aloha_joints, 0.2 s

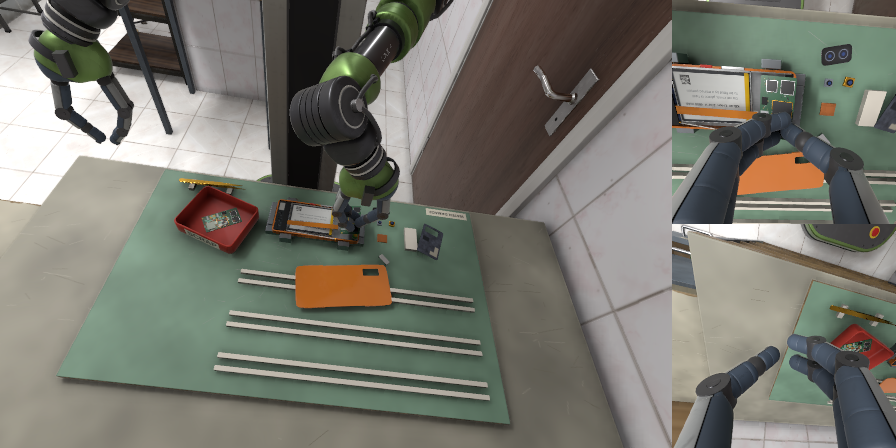R joints 8 -24 118 -32 -66 -105, 384 -301 980, 25 8 -97, -32 95 0, 8, tips 0 -13 145, 12 12 147, -12 12 147. L joints -23 4 81 -38 -101 -73, 452 138 911, -3 2 -100, 5 100 2, 0, tips 0 5 144, 12 -2 144, -12 -10 148. Torso joints 827. Base. Camera 797 59 1388, -57 7 -82, -6 99 13
[-0.400, 0.078, 1.414, -0.671, -1.754, -1.271, 0.00, 0.000, 0.005, 0.144, 0.012, -0.002, 0.144, -0.012, -0.010, 0.148, 0.140, -0.415, 2.055, -0.563, -1.146, -1.831, 0.06, 0.000, -0.013, 0.145, 0.012, 0.012, 0.147, -0.012, 0.012, 0.147, 0.827, 0.000, 0.000, 0.000]

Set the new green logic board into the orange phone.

[-0.395, 0.086, 1.378, -0.659, -1.732, -1.250, 0.00, 0.000, -0.006, 0.139, 0.012, 0.003, 0.142, -0.012, 0.003, 0.142, 0.140, -0.415, 2.054, -0.563, -1.146, -1.830, 0.06, 0.000, -0.013, 0.145, 0.012, 0.012, 0.147, -0.012, 0.012, 0.146, 0.827, 0.000, 0.000, 0.000]
